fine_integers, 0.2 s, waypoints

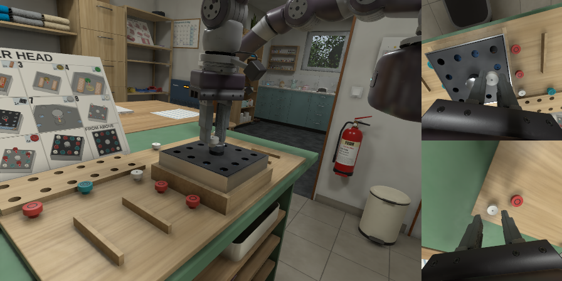R 626 -216 77, 8 5 -100, -58 81 0, 38. L 388 154 136, 0 -1 -100, 40 92 -1, 24. Base. Camera 121 534 262, 56 -78 -28, -80 -60 9
62630,-21616,7687,-9319,29051,417,3767,38827,15415,13551,6418,30683,-164,2401,0,0,0

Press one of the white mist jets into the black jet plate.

62616,-21611,7702,-9315,29041,411,3767,35096,16548,12587,6406,30785,-147,1241,2,-2,0
